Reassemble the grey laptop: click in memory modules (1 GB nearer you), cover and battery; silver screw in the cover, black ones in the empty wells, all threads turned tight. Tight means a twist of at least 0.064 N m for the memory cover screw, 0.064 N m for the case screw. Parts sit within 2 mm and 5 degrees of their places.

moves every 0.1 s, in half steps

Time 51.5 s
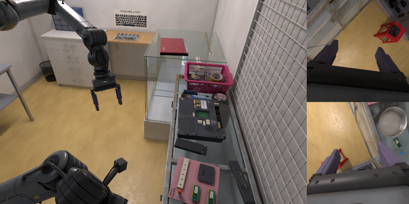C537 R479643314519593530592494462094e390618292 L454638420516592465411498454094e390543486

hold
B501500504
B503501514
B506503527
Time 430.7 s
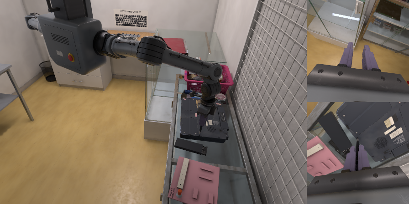C537 R567674432500600500551500586009e501573422 L407652649574567503504500400026e288600614

R500498500500396500500
R500496502500394500500
R500496502500392500500
R500498500500392500500
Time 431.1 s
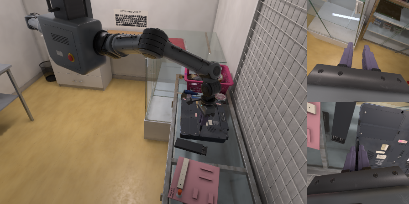C537 R568673432500600500471500596009e502567425 L407652649574567503505500400026e288600614

R498498500500392500500
R499496502500392500500
R500496500500392498500
R497496495500398500500
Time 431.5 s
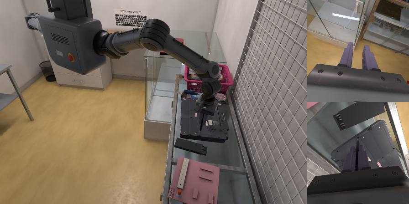C537 R567672432500600500410500543009e503560429 L407652649574567503505500400026e288600614

R485482471500426500500
R472470443500456500500
R463476423500466500500
R459492417500466500500
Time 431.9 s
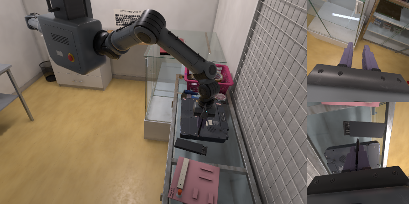C537 R561668419500600500400500507009e499553430 L407652649574567503504500400026e288600614

R459500415500466500500
R459500415500464500500
R459500415500464500500
R458498413500464500500
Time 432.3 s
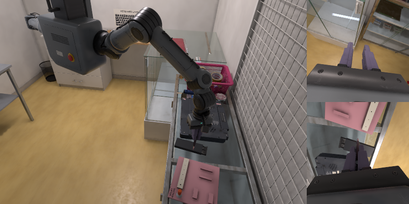C537 R553668402500600500401500483009e495551429 L407652649574567503504500400026e288600614

R458500413500464500500
R458500413498464499500
R460504419498466499500
R464508429500470500500
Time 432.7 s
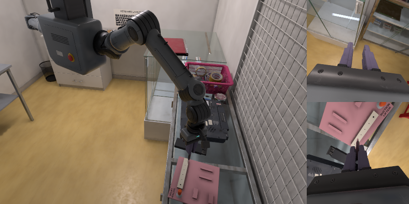C537 R544668383500600500410500457009e493553427 L407652649574567503504500400026e288600614

R471514441500476500500
R477516450498480500500
R479520458498482500500
R480520460500482500500
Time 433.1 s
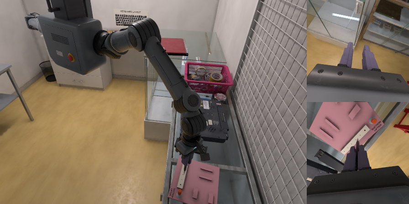C537 R538672372500600500419500442009e493558424 L407652649574567503504500400026e288600614

R479520458500482500500
R482520459500484500500
R488512476500490500500
hold
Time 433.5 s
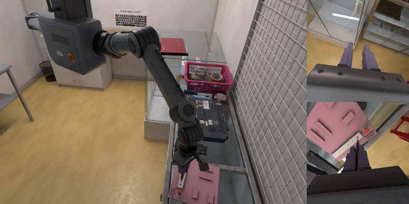C537 R534676364500600500426500433009e493564421 L407652649574567503505500400026e288600614

hold
hold
hold
R500508500
R500514500
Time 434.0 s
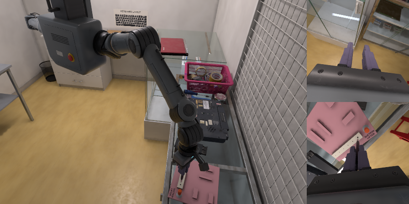C537 R534676364500600500426500433009e494564421 L407652649574567503505500400026e288600614

R500514502
R500510500
hold
hold
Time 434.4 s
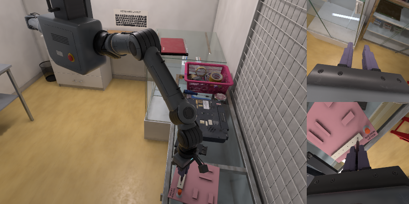C537 R534679364500600500426500433009e494566420 L407652649574567503504500400026e288600614

R500494500
R499484506500498500500
R505470538500486500500
R509460572500474500500
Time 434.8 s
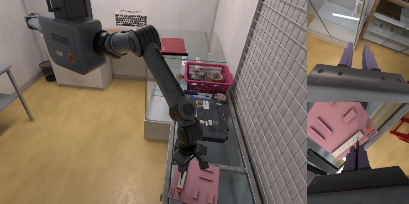C537 R535675367500600500429500430009e494561422 L407652649574567503504500400026e288600614

R512460590500468500500
R513468596502466500500e498438542
R514482598502464500500e499452537
R514492598500464502500
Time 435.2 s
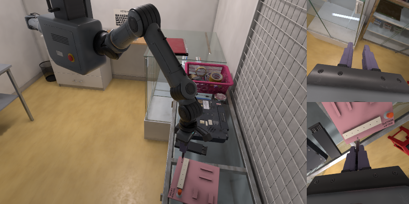C537 R537668385501600500447500416009e494547432 L407652649574567503505500400026e288601614

R514498600500464502500
R514500600502464500500
R512500598502464500500
R514500598500464500500
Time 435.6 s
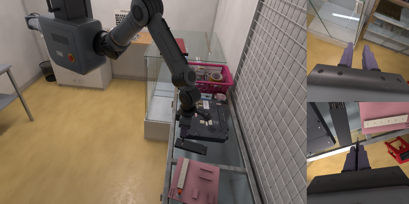C537 R540668408500600500472500404009e496540441 L407652649574567503505500400026e288601614

R514500598500466500500
R514500600502466500500
R514500600502464500500
R514500598500464502500
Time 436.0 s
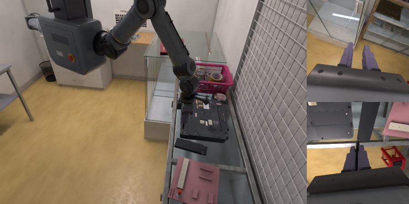C537 R543668433501600500503500400009e499535449 L407652649574567503505500400026e288601614

R514500598500464502500
R514500598500464500500
R512500592502466500500
R510502584502468500500
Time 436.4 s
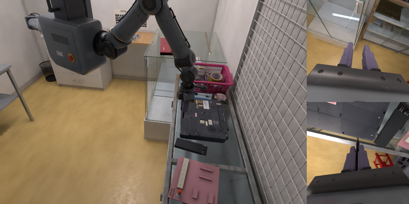C537 R546668454500600500530500405009e502534456 L407652649574567503505500400026e288601614

R510504567500474500500
R507506552500482500500
R503504530
R502502508
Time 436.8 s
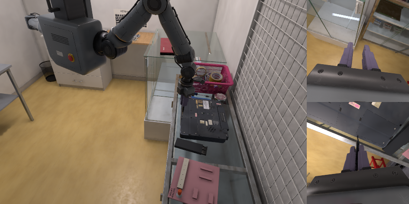C537 R547669466500600500544500410009e505534460 L407652649574567503505500400026e288601614

hold
hold
hold
hold
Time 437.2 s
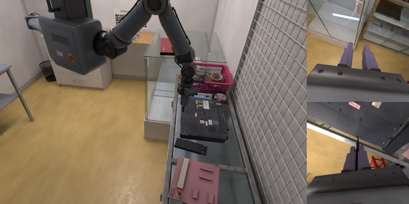C537 R547669466500600500543500410009e505534460 L407652649574567503504500400026e288601614

hold
hold
hold
R499510496
